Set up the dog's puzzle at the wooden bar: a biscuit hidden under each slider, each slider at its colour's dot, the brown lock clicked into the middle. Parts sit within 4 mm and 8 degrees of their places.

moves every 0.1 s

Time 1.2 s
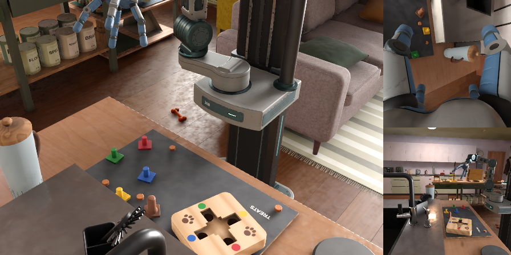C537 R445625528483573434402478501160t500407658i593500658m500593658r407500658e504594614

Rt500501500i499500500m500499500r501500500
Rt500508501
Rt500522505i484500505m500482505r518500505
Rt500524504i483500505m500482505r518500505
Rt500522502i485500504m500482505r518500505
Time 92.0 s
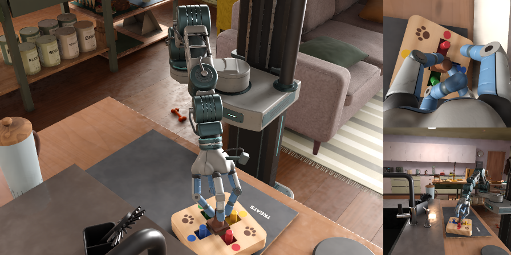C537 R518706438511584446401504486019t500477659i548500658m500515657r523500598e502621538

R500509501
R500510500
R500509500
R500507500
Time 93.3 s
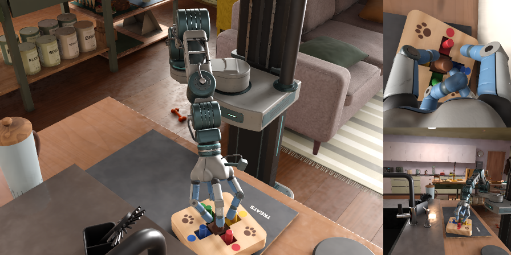C537 R518711439512584446401505486037t500466657i548500658m500522657r523500598e502623537

Rt500503500m500508500
Rt500505501
Rt500505501
Rt500503500m500501501
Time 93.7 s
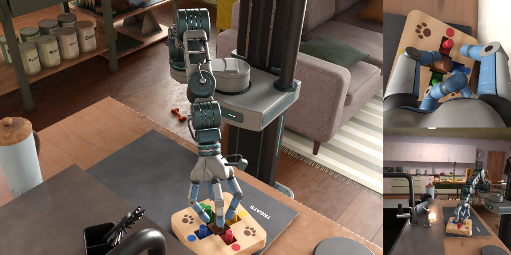C537 R518711439512584446401505486039t500470658i548500658m500529657r523500598e502623537

hold
hold
R501493501
R501486501
R502483502
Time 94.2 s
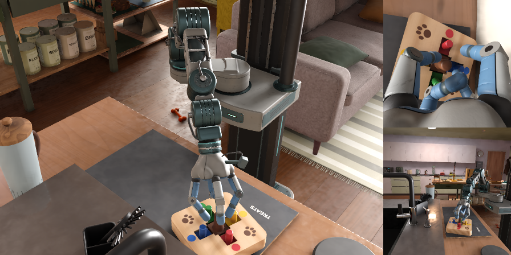C537 R518708439512584446401505486038t500471657i548500658m500529658r523500598e502621538

R502486503
R501492502
hold
hold
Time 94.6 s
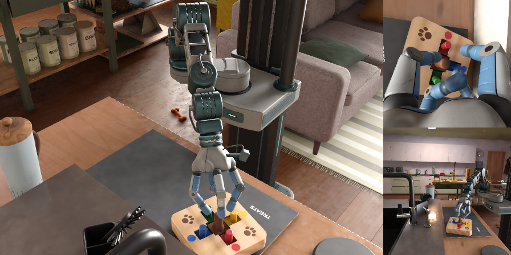C537 R519704440512584446401505486038t500471657i548500658m500528658r523500598e502619539

hold
R501499500
hold
hold
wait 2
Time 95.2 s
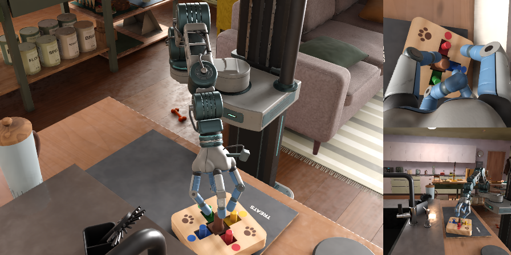C537 R519704439512584446401505486038t500471657i548500658m500528658r523500598e502619539

Rt500510502m500493501
R500499500
Rt500512501m500493501
Rt500514497m500493500
